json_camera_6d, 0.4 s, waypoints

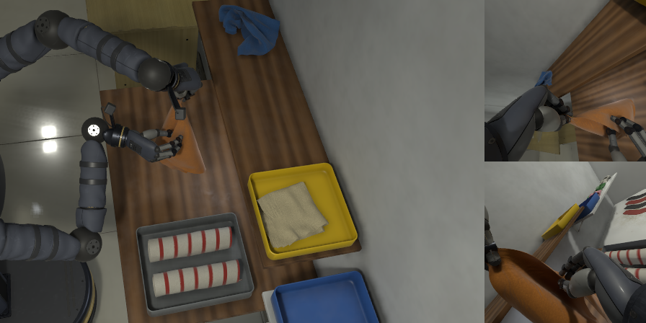R -184 -69 1468, 82 -28 50, 51 76 -41, 3, tips 15 38 124, 21 56 125, 4 56 125, -13 51 121, -27 53 109. L -160 -172 1388, -29 27 92, -83 41 -38, 0, tips 12 -44 124, 22 -51 126, 5 -51 127, -12 -47 121, -27 -49 110. Base. Camera 2424, 12 -53 -84
{"right": {"position": [-0.184, -0.069, 1.468], "rotation": [0.266, -0.592, -0.761, 0.513, 0.755, -0.408], "gripper": 0.003, "thumb": [0.015, 0.038, 0.124], "index": [0.021, 0.056, 0.125], "middle": [0.004, 0.056, 0.125], "ring": [-0.013, 0.051, 0.121], "little": [-0.027, 0.053, 0.109]}, "left": {"position": [-0.160, -0.172, 1.388], "rotation": [0.483, 0.869, -0.108, -0.827, 0.412, -0.384], "gripper": 0.000, "thumb": [0.012, -0.044, 0.124], "index": [0.022, -0.051, 0.126], "middle": [0.005, -0.051, 0.127], "ring": [-0.012, -0.047, 0.121], "little": [-0.027, -0.049, 0.110]}, "base": [0.000, 0.000, 0.000]}

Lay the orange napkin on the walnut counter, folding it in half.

{"right": {"position": [-0.229, -0.012, 1.560], "rotation": [0.266, -0.590, -0.762, 0.506, 0.758, -0.411], "gripper": 0.002, "thumb": [0.015, 0.038, 0.124], "index": [0.021, 0.056, 0.125], "middle": [0.004, 0.057, 0.125], "ring": [-0.013, 0.051, 0.121], "little": [-0.028, 0.053, 0.109]}, "left": {"position": [-0.160, -0.172, 1.388], "rotation": [0.484, 0.869, -0.108, -0.826, 0.412, -0.384], "gripper": 0.000, "thumb": [0.019, -0.073, 0.110], "index": [0.019, -0.033, 0.118], "middle": [0.004, -0.041, 0.121], "ring": [-0.012, -0.047, 0.121], "little": [-0.027, -0.049, 0.110]}, "base": [0.000, 0.000, 0.000]}
